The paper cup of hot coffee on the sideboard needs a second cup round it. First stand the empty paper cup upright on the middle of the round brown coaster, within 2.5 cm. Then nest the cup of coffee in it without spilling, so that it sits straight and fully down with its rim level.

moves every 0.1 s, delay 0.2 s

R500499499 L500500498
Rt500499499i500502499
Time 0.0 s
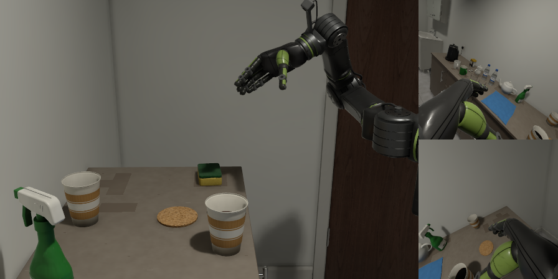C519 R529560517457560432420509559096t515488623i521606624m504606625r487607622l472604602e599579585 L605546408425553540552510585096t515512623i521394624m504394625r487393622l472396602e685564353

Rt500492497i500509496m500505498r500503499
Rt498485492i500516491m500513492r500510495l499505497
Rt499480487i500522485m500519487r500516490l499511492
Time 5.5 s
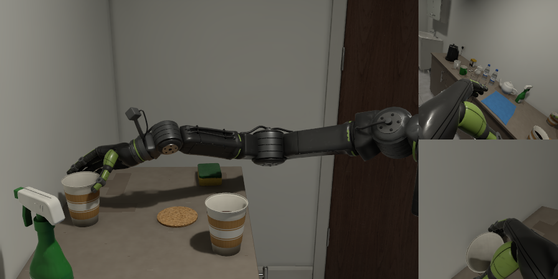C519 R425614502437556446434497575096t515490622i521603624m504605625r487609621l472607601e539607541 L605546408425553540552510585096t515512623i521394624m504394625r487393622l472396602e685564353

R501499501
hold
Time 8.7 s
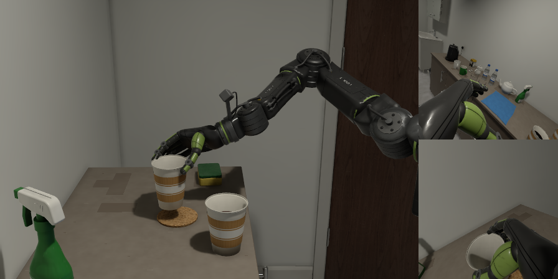C519 R478606505444556439425496566077t516501625i521593626m504592625r488588622l473589609e571561572 L605546408425553540552510585096t515512623i521394624m504394625r487393622l472396602e685564353

hold
hold
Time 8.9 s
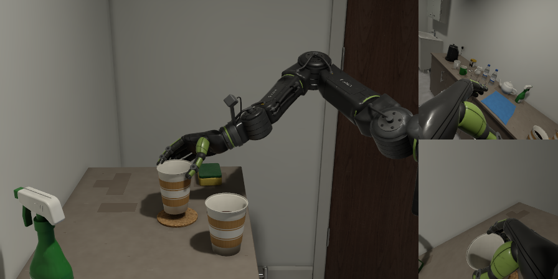C519 R479609506444556438424497565076t516501625i521592626m504592625r488588622l473589609e572563574 L605546408425553540552510585096t515512623i521394624m504394625r487393622l472396602e685564353

R500499499t499507500m500498500
hold
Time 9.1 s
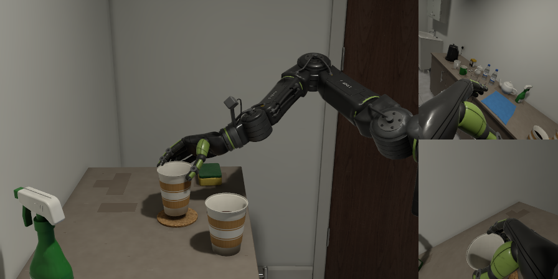C519 R480609505444556438424497565076t516501625i521592626m504592625r488588622l473589609e572563574 L605546408425553540552510585096t515512623i521394624m504394625r487393622l472396602e685564353

hold
R500500498
R499500498
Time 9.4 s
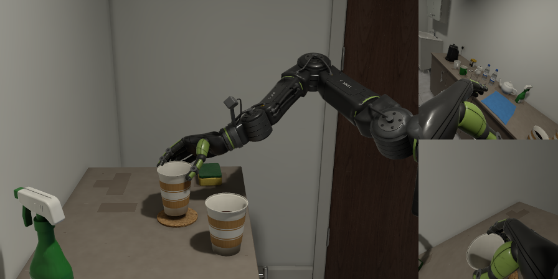C519 R479609505444556438424497565076t516501625i521592626m504592625r488588622l473589609e572563574 L605546408425553539552510585096t515512623i521394624m504394625r487393622l472396602e685564353

hold
hold
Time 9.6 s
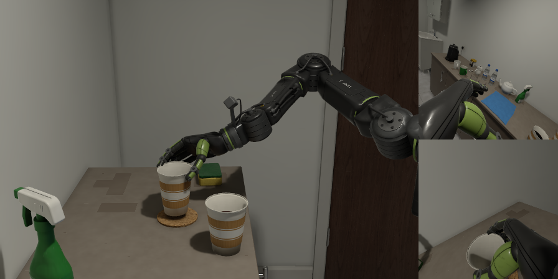C519 R479609505444556438424497565076t515501625i521592626m504592625r488588622l473589609e572564574 L605546408425553539552510585096t515512623i521394624m504394625r487393622l472396602e685564353

R501499499
hold
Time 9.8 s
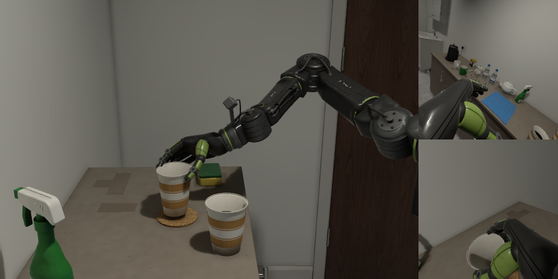C519 R479610505444556438424497565075t515502625i521592626m504592625r488588622l473589609e572564574 L605546408425553539552510585096t515512623i521394624m504394625r487393622l472396602e685564353

R500500499
R500503499
R500504499e499507502
R501504499e499510503
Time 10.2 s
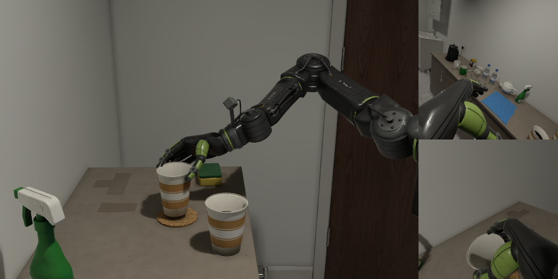C519 R479610505444556438424497565075t515502625i521592626m504592625r488588622l473589609e572564574 L605546408425553540552510585096t515512623i521394624m504394625r487393622l472396602e685564353

R501504499e499507502
R501505499
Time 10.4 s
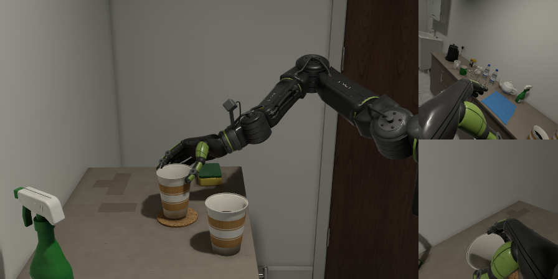C519 R479611505445556438424497565075t515502625i521592626m504592625r488588622l473589609e571565574 L605546408425553539552510585096t515512623i521394624m504394625r487393622l472396602e685564353

R500505499
R500499499
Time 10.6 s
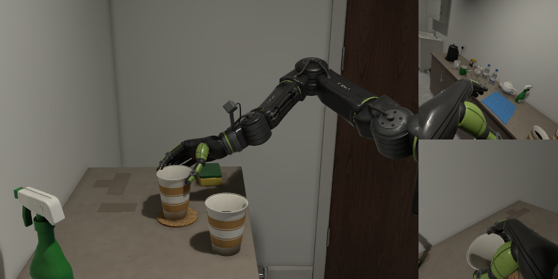C519 R479612505444556438424497565075t515502625i521592626m504592625r488588622l473589609e571567575 L605546408425553539552510585096t515512623i521394624m504394625r487393622l472396602e685564353

Ri499495500m500497500r500499500l500499501
hold
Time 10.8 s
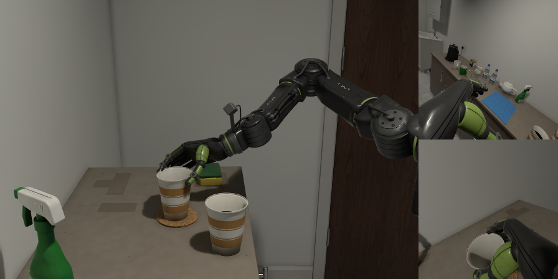C519 R479613505444556438424497565075t515502625i521592626m504591625r488587622l473589609e571567574 L605546408425553540552510585096t515512623i521394624m504394625r487393622l472396602e685564353

hold
hold
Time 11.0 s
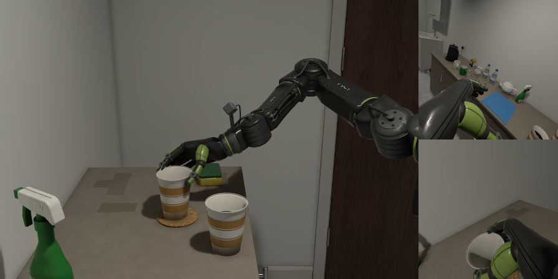C519 R479613505444556438424497565074t515502625i521592626m504591625r488587622l472589609e571567574 L605546408425553539552510585096t515512623i521394624m504394625r487393622l472396602e685564353

hold
R501500499i500497500l500501500
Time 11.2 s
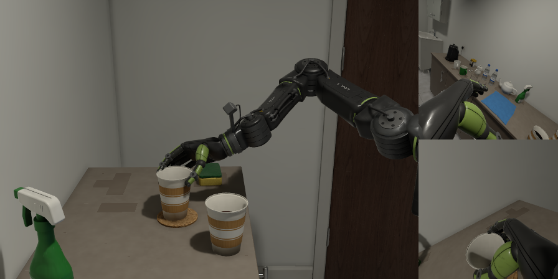C519 R479613505444556438424497565074t515502624i520591626m504591625r488587622l473588610e571567574 L605546408425553539552510585096t515512623i521394624m504394625r487393622l472396602e685564353

R501502499t500502500i500499500m500499500l500501500
R500502499t500499500i500501500m500501500r500501500
Rt500497500i500503500m500503500r500503500l500503499
